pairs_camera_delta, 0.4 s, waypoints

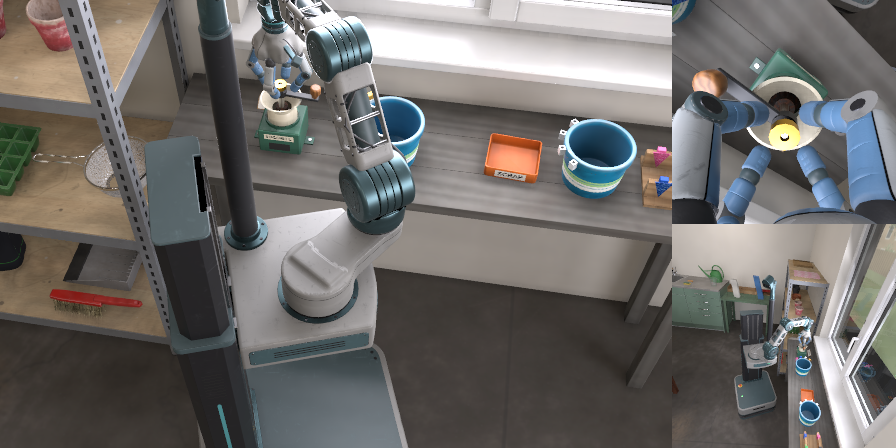R -125 -317 1919, 1 62 79, -96 -22 19, 46, tips 0 -32 157, 33 0 157, 0 32 157, -32 0 157. Base. Camera 1494, -1 -62 -79

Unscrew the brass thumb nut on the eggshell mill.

position x=+0 y=+0 z=+0 rotation rx=+0.4 ry=+34.5 rz=+44.0 grip=+1 thumb thumb_x=+0 thumb_y=+0 thumb_z=+1 index index_x=+0 index_y=+0 index_z=+1 middle middle_x=+0 middle_y=+0 middle_z=+0 ring ring_x=+0 ring_y=+0 ring_z=+0 | base forward=+0 left=+0 turn_left=+0.0
